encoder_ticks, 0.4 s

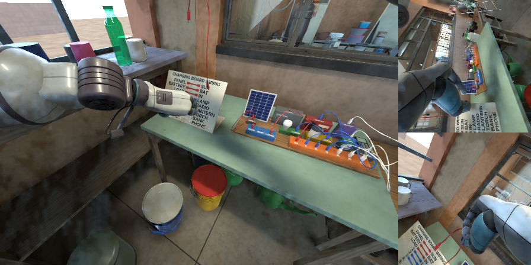R joints 147 4 -78 53 62 -81 48, 929 114 679, 30 -1 -95, 95 1 30, 0, tips 24 48 134, 28 64 136, 9 56 80. L joints 139 68 -107 136 59 -31 -11, 640 120 307, 72 -5 -69, -5 99 -13, 10, tips 21 -37 153, 24 -79 155, 9 -54 93. Torso joints 406. Base. Camera 229 12 585, 75 10 -66, 14 -99 0
3718,2092,1159,2649,2758,1125,2591,0,24,48,134,28,64,136,9,56,80,3632,2816,833,3594,2716,1696,1927,10,21,-37,153,24,-79,155,9,-54,93,406,0,0,2048

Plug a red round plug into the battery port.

3714,2088,1158,2634,2759,1132,2583,0,24,53,131,29,60,133,9,56,79,3628,2810,832,3585,2713,1700,1928,9,22,-37,154,24,-79,155,8,-54,93,406,49,8,1989
